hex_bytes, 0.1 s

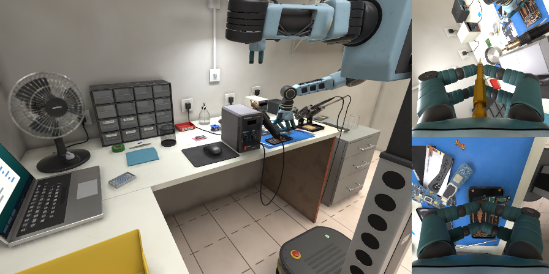R 416 431 1070, 0 100 0, 51 0 -86, 0, tips 19 -8 109, 19 9 109, -19 6 108, -19 -6 107. L 222 44 1000, 13 72 68, -13 70 -71, 4, tips 19 10 109, 19 -11 109, -19 -5 108, -19 6 107. Base. Camera 1214, -1 39 92, 100 2 0

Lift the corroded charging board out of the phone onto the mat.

83380F8047F57F698CFFF800800800800800800800800800800800800800800800800800800FFF800800800800800800800800800800800800800800800
